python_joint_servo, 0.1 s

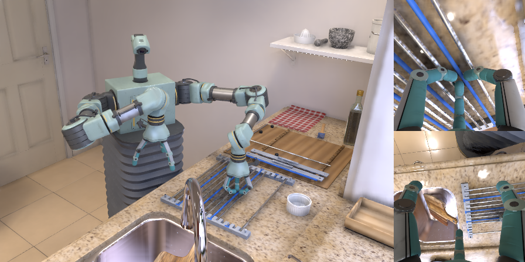R joints 96 28 -70 110 -130 140 134, 428 -108 439, -1 0 -100, 22 97 0, 142, tips 0 -82 147, 71 41 147, -71 41 147. L joints 100 34 -113 95 -111 85 60, 537 194 261, 5 2 -100, 90 43 5, 13, tips 0 17 132, 11 -6 132, -11 -7 132. Torso joints 370. Base. Camera 1557 -613 1128, -78 47 -42, 50 86 2
right.servo_j([1.678, 0.496, -1.228, 1.925, -2.275, 2.443, 2.339])
right.gripper.move(0.142)
right.move_thumb(0.000, -0.082, 0.147)
right.move_index(0.071, 0.041, 0.147)
right.move_middle(-0.071, 0.041, 0.147)
left.servo_j([1.753, 0.597, -1.971, 1.660, -1.929, 1.490, 1.044])
left.gripper.move(0.013)
left.move_thumb(0.000, 0.017, 0.132)
left.move_index(0.011, -0.006, 0.132)
left.move_middle(-0.011, -0.007, 0.132)
torso.move(0.370)
base.move(0.000, 0.000, 0.000)

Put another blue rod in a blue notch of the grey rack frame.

left.gripper.move(0.024)
left.move_thumb(0.000, 0.019, 0.132)
left.move_index(0.017, -0.011, 0.133)
left.move_middle(-0.017, -0.010, 0.133)
